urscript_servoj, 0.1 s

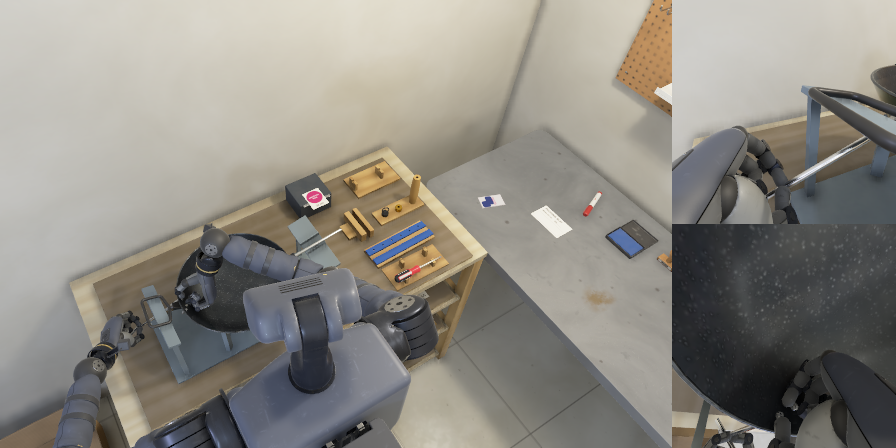R joints 50 1 -48 71 60 -89 161, 554 122 179, 15 87 -47, -37 -39 -84, 4, tips 17 33 106, 18 61 108, 7 44 70, -10 41 62, -22 40 57. L joints 24 53 -45 86 98 -19 -4, 579 241 104, 15 -63 -76, -97 5 -23, 0, tips 17 -40 105, 19 -54 107, 7 -45 63, -10 -43 56, -22 -41 51. Torso joints 773. Base. Camera -297 180 1478, 52 -33 -78, -51 -86 2
servoj([0.8804, 0.0118, -0.8403, 1.2365, 1.0481, -1.5572, 2.8048]) # right
rq_move(244) # right
set_thumb([0.017, 0.033, 0.106]) # right
set_index([0.018, 0.061, 0.108]) # right
set_middle([0.007, 0.044, 0.070]) # right
set_ring([-0.010, 0.041, 0.062]) # right
set_little([-0.022, 0.040, 0.057]) # right
servoj([0.4275, 0.9219, -0.7788, 1.5074, 1.7176, -0.3332, -0.0751]) # left
rq_move(255) # left
set_thumb([0.017, -0.040, 0.105]) # left
set_index([0.019, -0.054, 0.107]) # left
set_middle([0.007, -0.045, 0.063]) # left
set_ring([-0.010, -0.043, 0.056]) # left
set_little([-0.022, -0.041, 0.051]) # left
set_torso([0.773])
set_base([0.000, 0.000, 0.0000])

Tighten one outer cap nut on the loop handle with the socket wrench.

servoj([0.8810, 0.0093, -0.8412, 1.2338, 1.0473, -1.5560, 2.8045]) # right
rq_move(234) # right
set_thumb([0.017, 0.030, 0.107]) # right
set_index([0.018, 0.063, 0.108]) # right
set_middle([0.006, 0.044, 0.074]) # right
set_ring([-0.010, 0.041, 0.064]) # right
set_little([-0.021, 0.040, 0.059]) # right
servoj([0.4264, 0.9220, -0.7773, 1.5075, 1.7198, -0.3338, -0.0794]) # left
rq_move(254) # left
set_thumb([0.021, -0.063, 0.091]) # left
set_index([0.027, -0.026, 0.076]) # left
set_ring([-0.011, -0.042, 0.056]) # left
set_little([-0.021, -0.041, 0.052]) # left
set_base([0.000, 0.000, 0.0002])
